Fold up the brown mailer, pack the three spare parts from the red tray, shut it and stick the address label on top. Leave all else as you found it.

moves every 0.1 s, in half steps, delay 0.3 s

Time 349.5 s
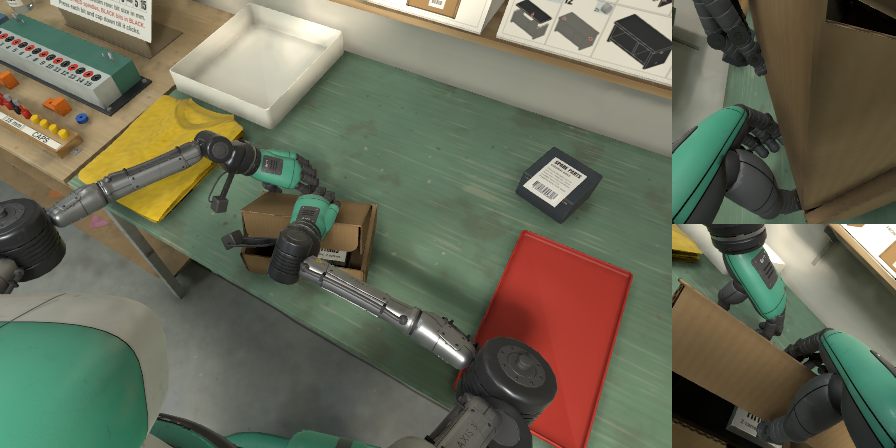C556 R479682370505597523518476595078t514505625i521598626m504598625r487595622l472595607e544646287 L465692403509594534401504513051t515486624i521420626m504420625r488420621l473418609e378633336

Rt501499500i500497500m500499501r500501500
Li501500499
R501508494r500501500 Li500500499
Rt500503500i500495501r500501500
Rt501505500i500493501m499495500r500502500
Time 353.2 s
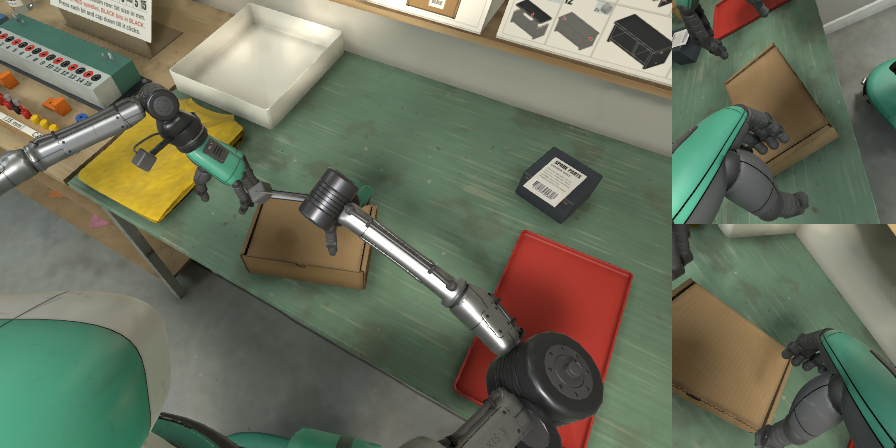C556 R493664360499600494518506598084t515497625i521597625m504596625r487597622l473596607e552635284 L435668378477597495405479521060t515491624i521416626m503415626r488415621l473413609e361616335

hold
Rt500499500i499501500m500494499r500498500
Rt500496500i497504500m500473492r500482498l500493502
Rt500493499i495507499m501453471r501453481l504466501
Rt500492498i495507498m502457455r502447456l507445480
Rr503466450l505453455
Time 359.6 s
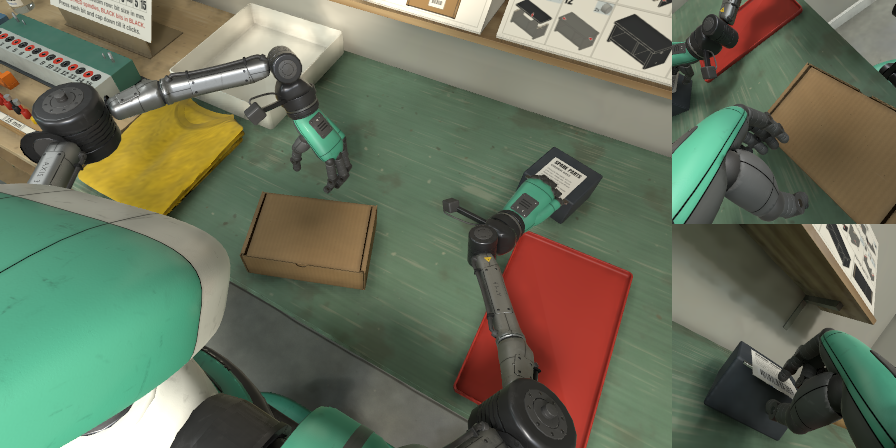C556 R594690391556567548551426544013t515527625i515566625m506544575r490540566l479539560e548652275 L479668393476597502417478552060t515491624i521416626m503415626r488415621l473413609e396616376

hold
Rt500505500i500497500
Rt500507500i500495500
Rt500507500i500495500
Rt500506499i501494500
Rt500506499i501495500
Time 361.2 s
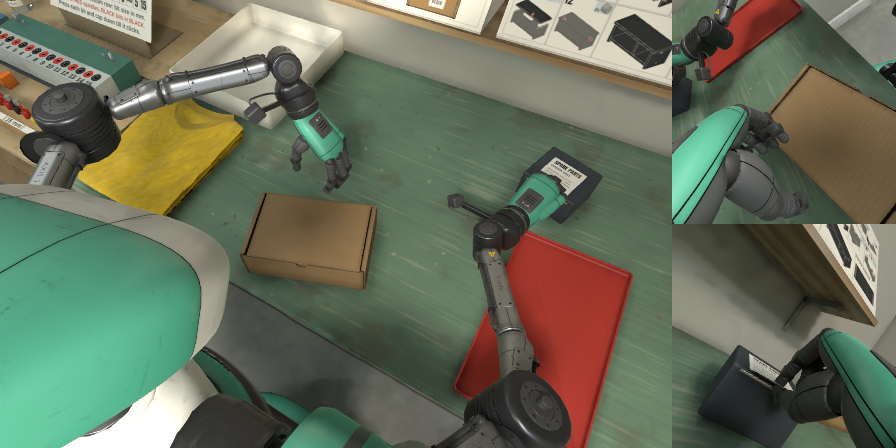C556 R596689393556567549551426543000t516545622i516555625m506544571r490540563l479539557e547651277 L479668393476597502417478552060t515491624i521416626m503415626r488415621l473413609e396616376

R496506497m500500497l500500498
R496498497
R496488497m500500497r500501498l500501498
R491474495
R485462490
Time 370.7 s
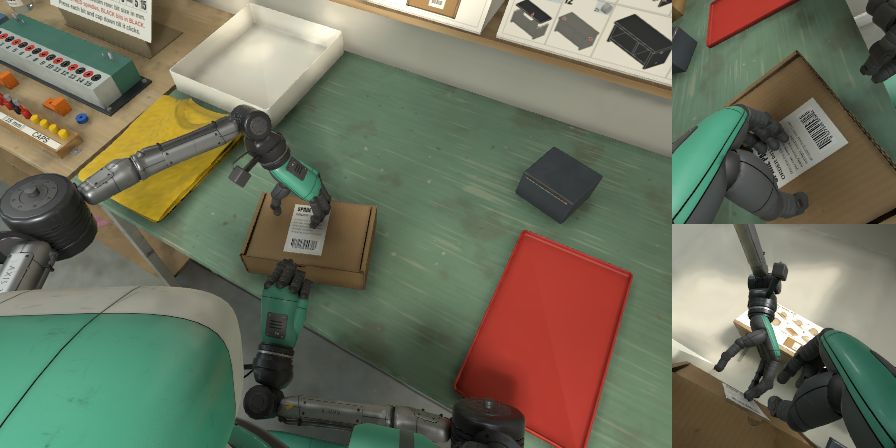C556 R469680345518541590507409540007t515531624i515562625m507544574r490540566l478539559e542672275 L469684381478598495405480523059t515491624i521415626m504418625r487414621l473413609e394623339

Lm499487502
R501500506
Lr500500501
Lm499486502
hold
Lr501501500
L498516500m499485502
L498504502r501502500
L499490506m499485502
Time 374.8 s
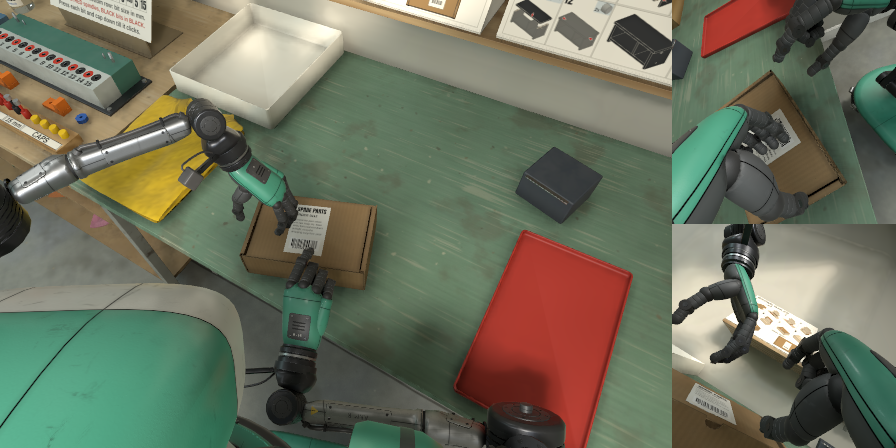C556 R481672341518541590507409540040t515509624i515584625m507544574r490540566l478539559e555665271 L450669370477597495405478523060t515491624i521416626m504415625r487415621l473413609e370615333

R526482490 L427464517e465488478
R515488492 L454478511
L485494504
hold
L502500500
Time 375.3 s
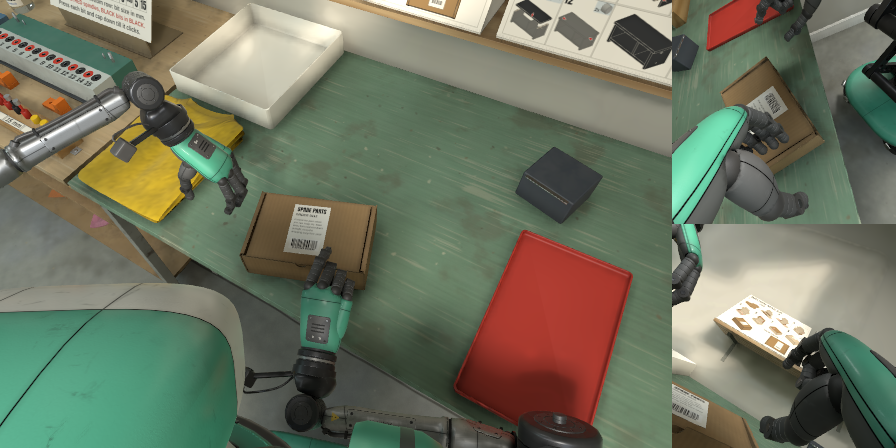C556 R488668338518541590507409540040t515509624i515584625m507544574r490540566l478539559e561660267 L430659374477597495405479523060t515491624i521416626m504415625r487415621l473413609e360612328

hold
R500500500
R500500498
hold
R500500498
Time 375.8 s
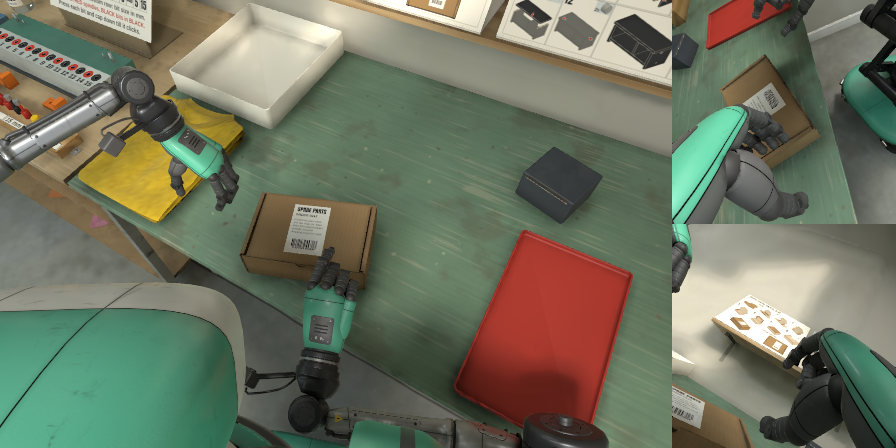C556 R488667338518541590507409540040t515509624i515584625m507544574r490540566l478539559e561660267 L429659375476597495405478524060t515491624i521416626m504415625r487415621l473413609e360612328

hold
hold
hold
hold
hold
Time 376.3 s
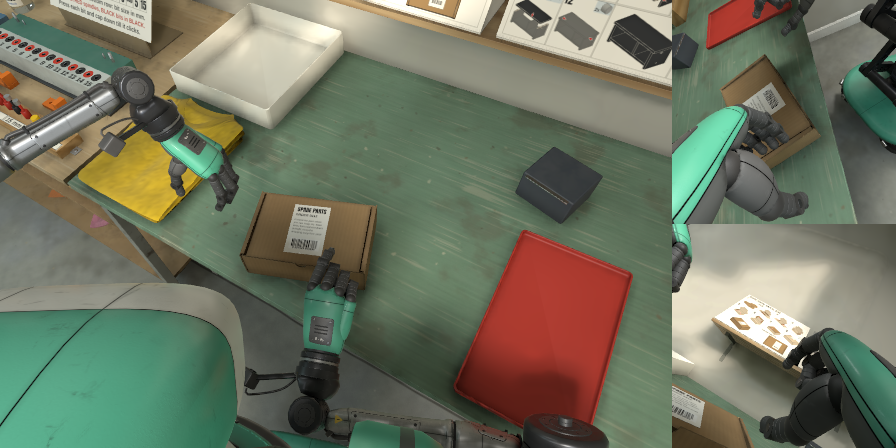C556 R488668338518541590507409540040t515509624i515584625m507544574r490540566l478539559e561660266 L429659375476597495405478524060t515491624i521416626m504415625r487415621l473413609e360612328

done
